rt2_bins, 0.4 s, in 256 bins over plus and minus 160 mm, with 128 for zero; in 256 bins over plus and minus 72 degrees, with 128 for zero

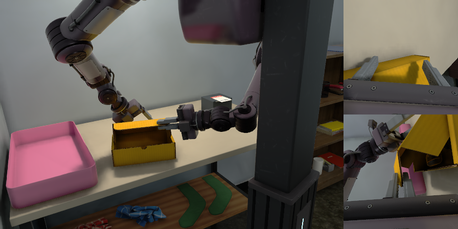R 313 44 150, 85 50 -16, -11 -11 -99, 9. L 479 7 82, -12 -59 -80, -60 -60 53, 91. Base. Camera -373 616 500, 70 -63 -33, -68 -73 -5

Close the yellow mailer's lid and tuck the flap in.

0 127 128 125 135 116 129 247 136 128 141 128 128 128 43 128 128 128
